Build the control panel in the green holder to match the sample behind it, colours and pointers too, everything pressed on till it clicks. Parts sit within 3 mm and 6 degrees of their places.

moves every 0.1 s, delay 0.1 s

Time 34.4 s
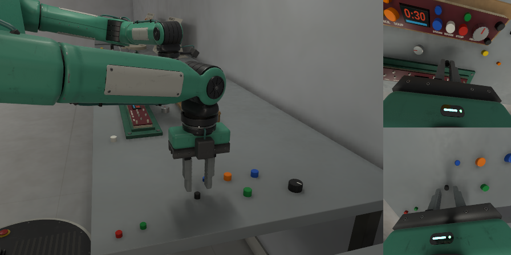C522 R506590387500600501596500528031e433516332 L481581502501600499529499404012e427531576

L467501544e473500543
L466501544e470500542
L466501544
L467500544
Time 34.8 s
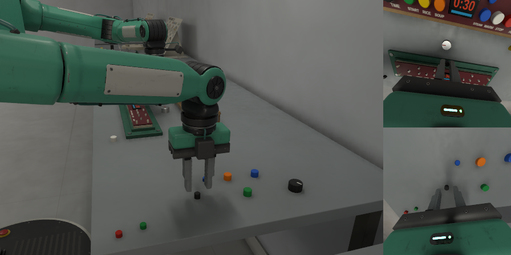C522 R506590387500600501596500528031e432516332 L467581521501600499529499404012e415531595

L467500544
L467500544
L468500542
L470500539e462493528
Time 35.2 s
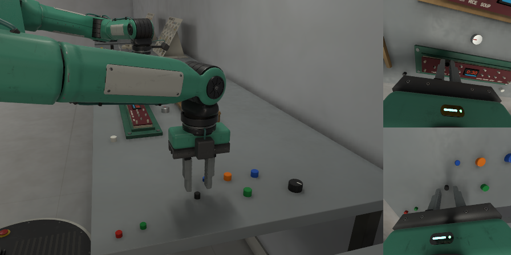C522 R506590387500600501596500528031e433516332 L454581539500600499529499404012e398531611

L475501532
L483501522
R499499500 L491501511
hold
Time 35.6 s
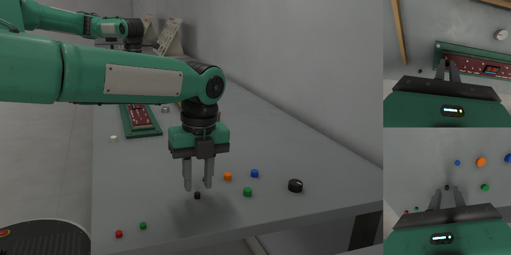C522 R506590387500600501596500528031e433516332 L445581550500600499529499404012e384529620

hold
hold
R498503501 L500506501
R498508501500500500494 L500512501
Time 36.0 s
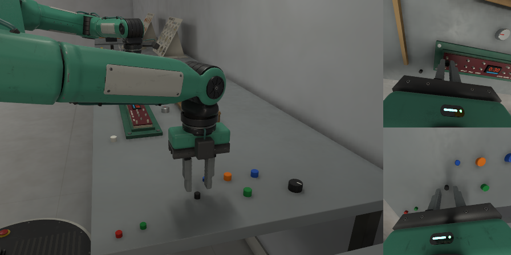C522 R506591387500600501596500528031e432516332 L445581550500600499529499404012e383529621

R498510500 L499514500
R499508500500500500493 L499512500
R499504501 L500513501
R499501501 L499514501
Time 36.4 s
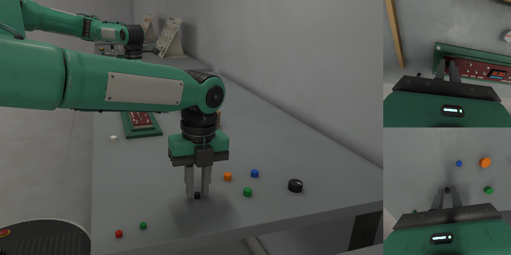C522 R506595387500600501596500528021e433517332 L445587550500600499529499404012e383531620

L499509501
R499500500500500500479
hold
hold
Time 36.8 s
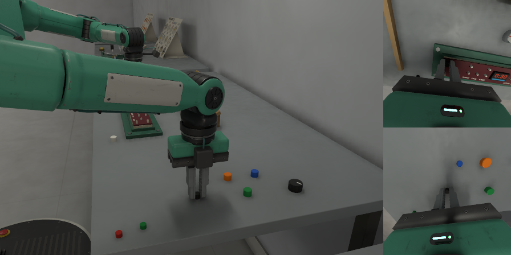C522 R505595387500600501596500528012e433517332 L445589550500600499529499404012e383533620

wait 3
L499502501
L499500501500500500514
L499500501500500500506
hold
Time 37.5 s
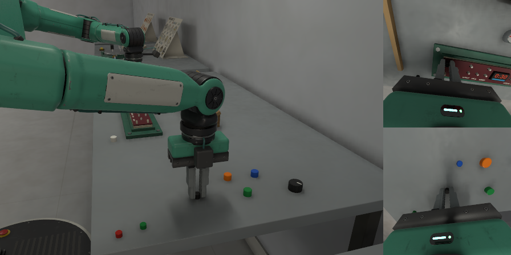C522 R505595387500600501596500528012e433517332 L445589550500600499529499404019e383533620

hold
R499497501 L499497500
R498487501 L499488500
R497475504 L497479501
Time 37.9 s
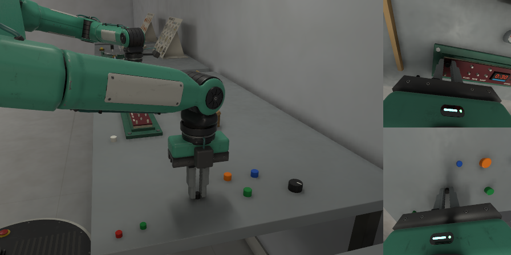C522 R506595387500600501596500528012e433517332 L445589551500600499529499404018e383533620

R491468516 L487484506
R484468530 L476494513500500500513
R479477541 L464500521
R475488547 L456502525500500500500e455489519
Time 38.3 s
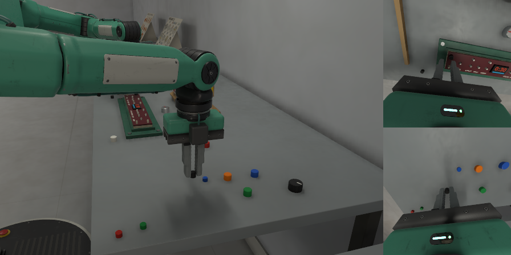C522 R502583394500600501596500528012e433515332 L440584553500600499529499404018e378530623

R474496550500500500500 L453506526
R474498550e521501517 L456510524
R473499550500500500500 L467516518
R474499549 L482518509
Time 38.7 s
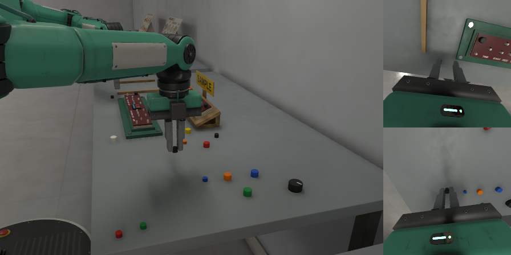C522 R491581414500600501596500528012e439516337 L421586563500600499529499404031e357526630

R474500549 L493512504501500500500
R474499550
R474498549e528505533
R473498550e529504537 L499499499
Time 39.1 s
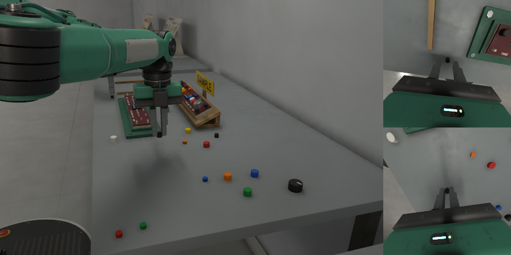C522 R480580435500600500596500528012e449518347 L417591566500600500529500404031e351526631

R474498549e527504537
R473499549e527505543
R473499548
R475499546
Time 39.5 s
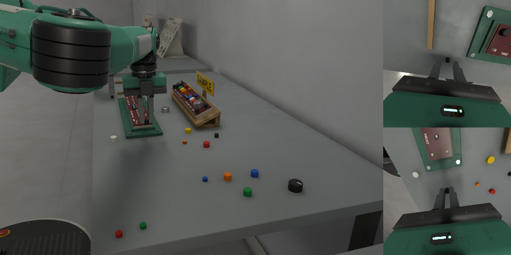C522 R469580456500600500596500528012e461519363 L417591566500600500529500404031e351526631

R480498537
R485499526500501500500
R492499512
hold
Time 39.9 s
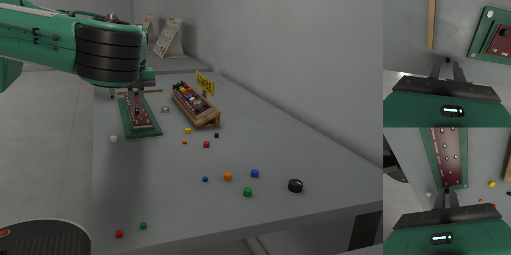C522 R460580472500600500596500528012e468522379 L417591566500600500529500404031e351526631

hold
hold
hold
R500500499
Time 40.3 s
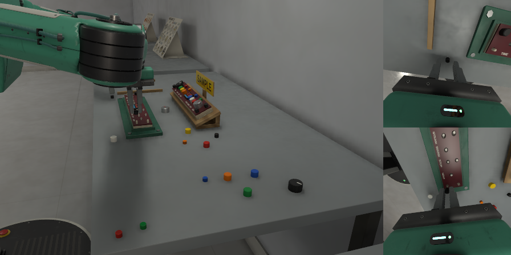C522 R460580473500600500596500527012e468522380 L417591566500600500529500404031e351526631

R500500498 L500500498
hold
hold
hold
R499506499 L499504499
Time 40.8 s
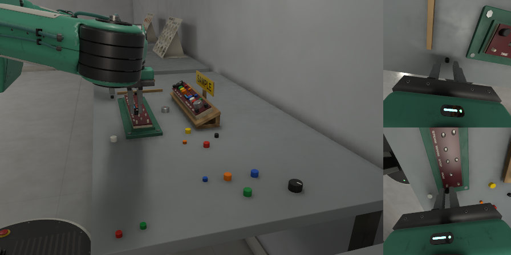C522 R460580473500600500596500527012e468522380 L417591566500600500529500404031e352526631

R499512498 L498509499500500500494
R499515498 L498511499
R500513499 L499509499500500500493
R499514499 L500505499
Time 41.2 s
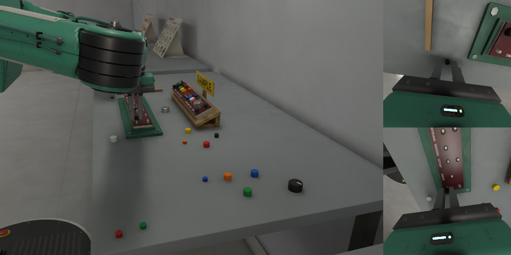C522 R460585472500600500596500528012e468524380 L417595565500600500529500404021e352528631

R499513499 L499502500
R499509499
hold
hold
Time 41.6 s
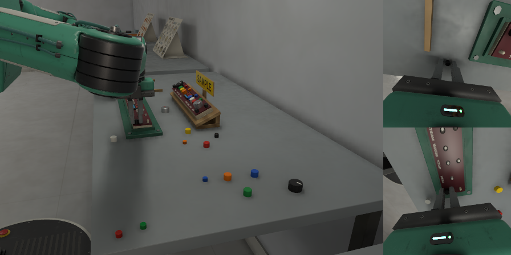C522 R460588473501600501596499527013e468526380 L416596566500600500529500404020e352528631

L500499499500500500479
hold
hold
L500499499
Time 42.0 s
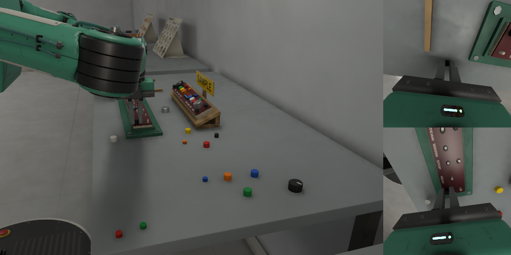C522 R460588473501600501596499528012e468526380 L417596566500600500529500404012e352528631

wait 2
R499502498
R499500498500500500514
R499500498500500500505
R499497499 L499497499
R499485499 L499489499
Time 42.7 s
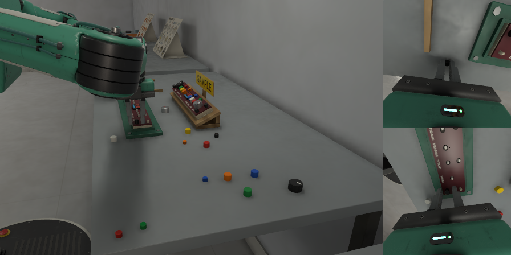C522 R460588472500600501596499528018e467527380 L417596566500600500529500404012e352528631

R501475499 L500480498
R511480498 L505471494
R522492497500500500514 L512466487
R536499495 L522472478
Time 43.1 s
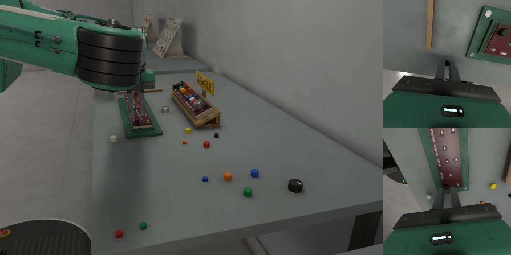C522 R461581472501600501596499528017e468523379 L417589565500600500529500404012e353526631

R546500493e500494497 L530483472499500500500e546502488
R550500492 L532493471
R550499492 L529497472
R551500493500499499500 L523499477
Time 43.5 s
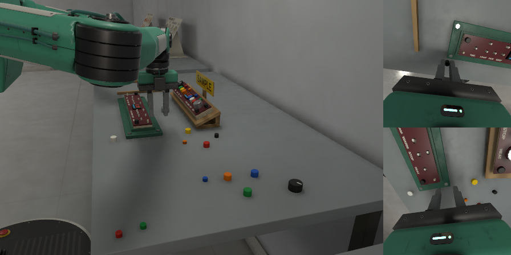C522 R480581470500600500596500527031e468521378 L429581555500600499529499404012e370527627

R551500493 L516500484
R550500493 L507501493
R550501494 L501500498
R548507494
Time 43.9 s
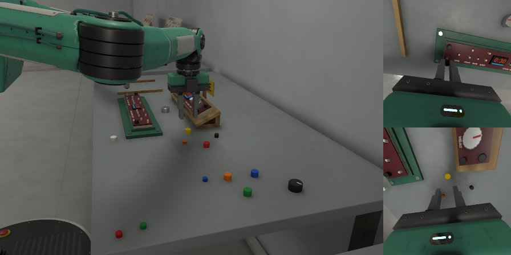C522 R502581467500600500596500528031e469521380 L437581548500600499529499404012e380529622

R542514494
R527518496
R513519498
R504512499
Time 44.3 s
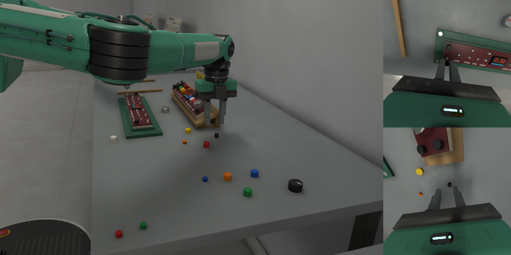C522 R519586465500600500596500528031e470523386 L437581548500600499529499404012e380529622

hold
hold
hold
hold
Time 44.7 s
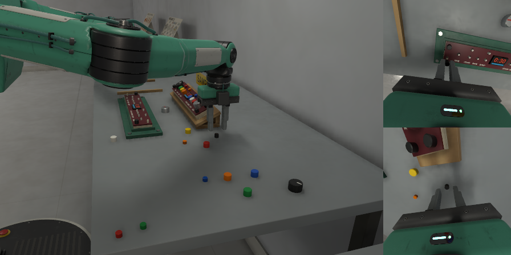C522 R521590465501600500596499528031e470524387 L437581548500600499529499404012e380529622

hold
hold
R498499500
hold
R499499500
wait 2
R499505500 L500505499
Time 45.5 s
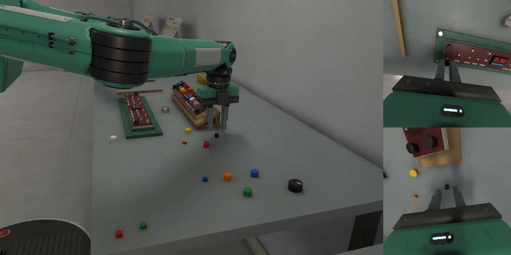C522 R521590466501600500596499528031e470524387 L437581548500600499529499404012e380529622

R499510500500500500494 L500511500
R499512500 L499514500
R500509500500500500496 L499513500
R499506500 L499513499
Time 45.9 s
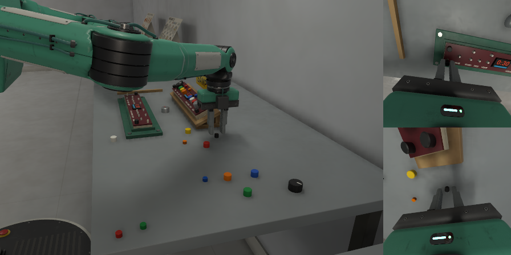C522 R521593466501600500596499528025e470526387 L437585548500600499529499404012e380531622

L499513500
L499509500
R500500500500500500479
R500500500
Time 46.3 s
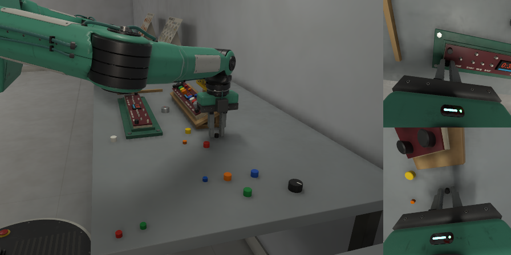C522 R520595466501600500596499528021e470526388 L437589548501600499529499404012e379533622

hold
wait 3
L499502500
L499500500500500501514
L499499500500500501506
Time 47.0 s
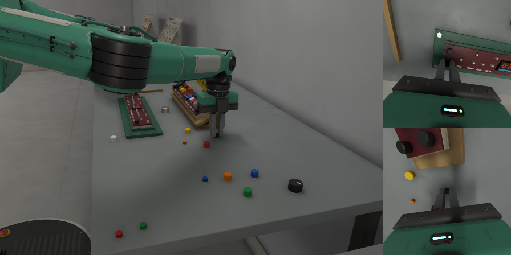C522 R520595466501600500596499528012e470527388 L437589548501600499529499404012e379533622

L499499500500500500500
L499499499
R499498499 L499497499
R499489499 L499485499
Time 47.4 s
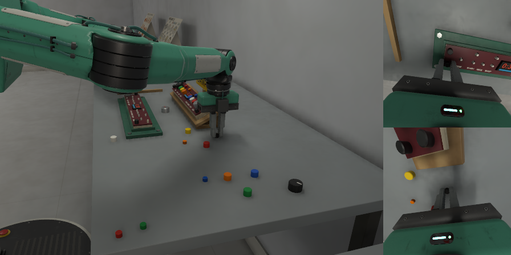C522 R521595466501600500596499528012e470527388 L437589548500600499529499404018e379533622

R497478500 L501475499
R487469503 L508479498
R474467505e500483492 L517489496500500500530
R462476506 L528495494e524496488
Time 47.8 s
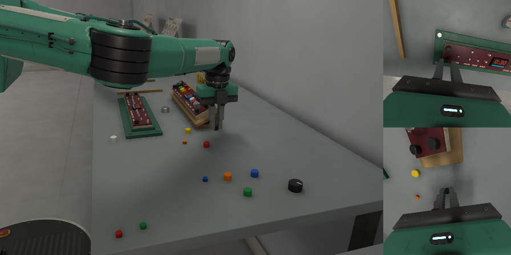C522 R518587466501600500596499528012e470523386 L438582548500600499529499404018e381530621

R454487508 L537494492
R451495509 L539494492
R449497510 L538494492
R448499509 L529495494
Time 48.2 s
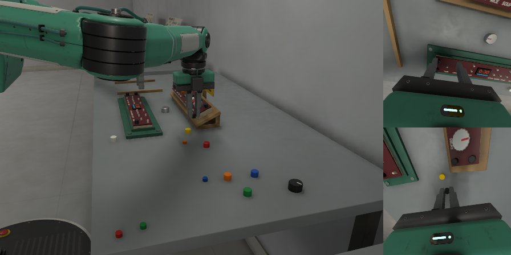C522 R501581469501600500596499528012e469519381 L453580545500600499529499404048e392529616

R449499509 L519496496
R451499509 L509498498
R454498509
R463499507500500501500
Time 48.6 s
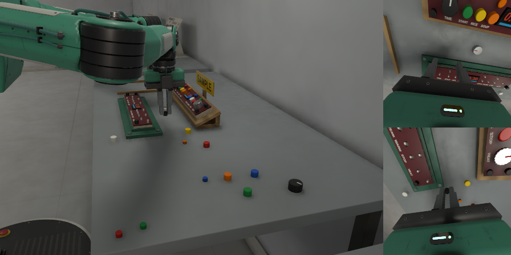C522 R479580473501600500596499528012e469521380 L462579543500600499529499404048e398529611

R473499505 L499499500
R486500502
R495500501
hold
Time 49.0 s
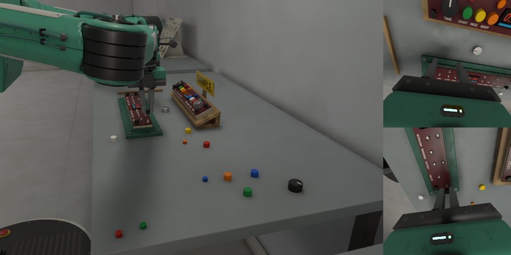C522 R468580475500600500596499528012e469522382 L462579543500600499529499404048e398529611

hold
R499505499
R500511499
R500513499
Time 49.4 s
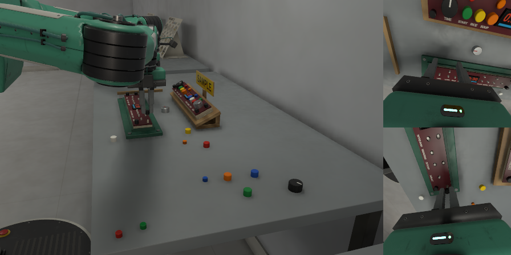C522 R468581475500600500596500528012e469522382 L462579543500600499529499404048e398529611

R500511500
R499512500
R499513500
R499509500
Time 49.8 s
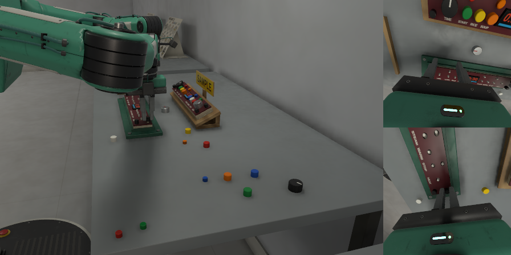C522 R468587475500600500596500528012e469525382 L462579543500600499529499404048e398529611

hold
hold
hold
R499502499
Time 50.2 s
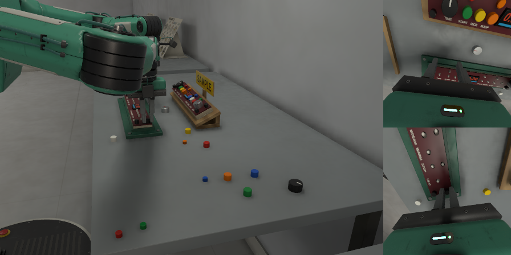C522 R468588475500600500596500528012e468526382 L462579543500600499529499404048e399529611

R499500499501500500514
R499499499500500500506
hold
hold
R499496500
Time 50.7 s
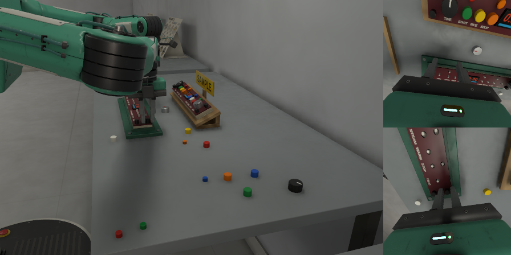C522 R468588475500600500596500528018e468526382 L462579543500600499529499404048e398529611

R500485500
R501476499
R508481492500502500500e499488491
R516493484500503500530e496491485 L500500498
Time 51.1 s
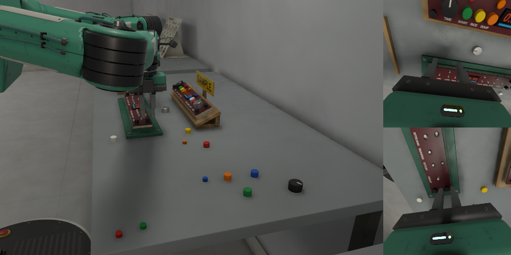C522 R468582475500600500596500528018e469523382 L462579543500600499529499404048e398529611

R527499474500505500500 L505501490
R534500468500506500500 L511502481
R538500464500507500500 L517504471
R539500464500507500500 L522507464
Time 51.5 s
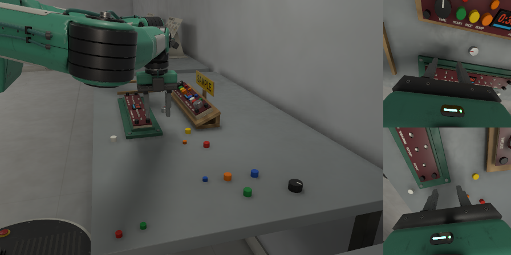C522 R479581465500600500598500522048e466520373 L465580540500600499529499404048e402530608

R539500464500506500500 L522512463
R538499464500506500500 L520516467e525506469
R537499465500507499500 L513518478
R538499465500507499500 L506517489
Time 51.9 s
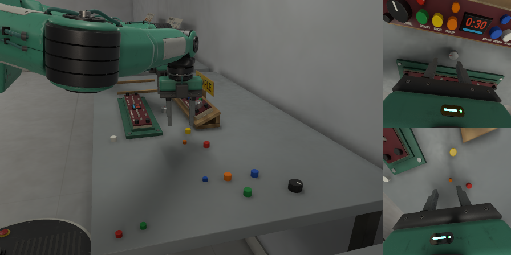C522 R496581450499600501599500512048e461519364 L474585525499600499529499404048e414533596

R539500465499507499500 L501511497
R538499466499506499500 L499503500
R538499465500506499500
R539499464500507500500 L499499501
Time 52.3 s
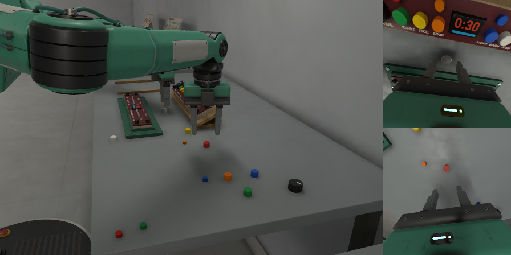C522 R513581436500600500600500503048e459519360 L476590522500600499529499404048e415535593

R539499465500507500500
R539499465500507499500
R538499466499506499500
R539499465499507499500
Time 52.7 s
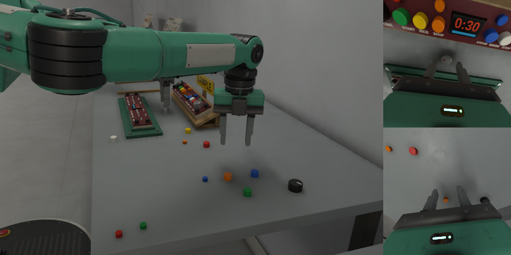C522 R531581420500600501600500492048e459519360 L476590522500600499529499404048e415535593

R539499465499507499500
R538500466500506499500
R536504467500506499500
R534509470499506499500
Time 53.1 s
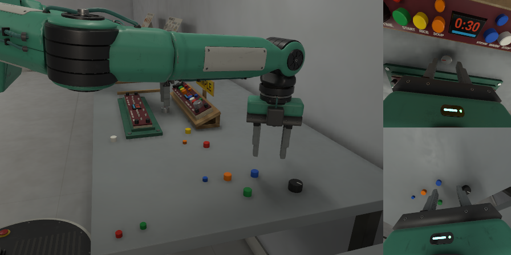C522 R548582405500600501599500483048e462519366 L476590522500600499529499404048e415535593

R523514480499505499500
R511515491499503499500
R503510497499502499500
hold
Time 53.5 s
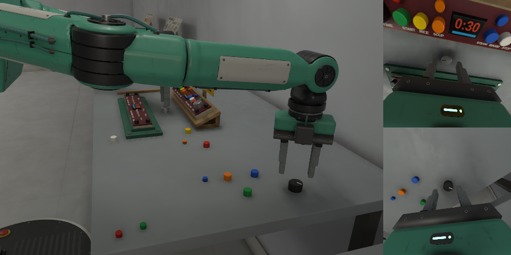C522 R558587396500600501597500476048e467522376 L476590522500600499529499404048e415535593

hold
hold
hold
hold
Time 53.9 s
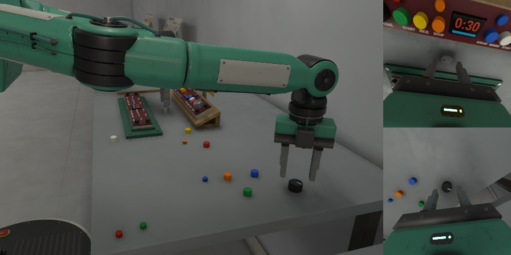C522 R559589396500600500597500475048e467522377 L476590522500600499529499404048e415535593

R498497502 L498499501
hold
hold
hold
L499505501
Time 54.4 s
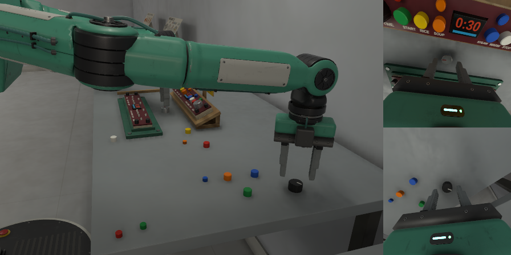C522 R559588396501600500597500475048e467522377 L476590522500600499529499404048e415535593

L500511501500500500494
L499512501
L499510501500500500495
L499506501
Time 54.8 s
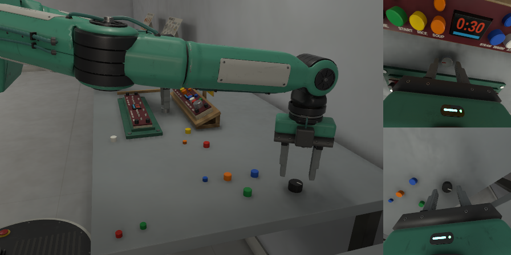C522 R559588396500600500597500475048e467522377 L476593522500600499529499404042e415536593

L499503501
hold
hold
L499499500500500500479
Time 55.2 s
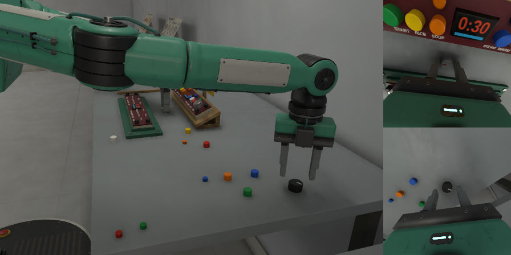C522 R559588396500600500597500475048e467522377 L476595523500600499529499404038e414538592

hold
hold
hold
L498497501
L498490501500502499500
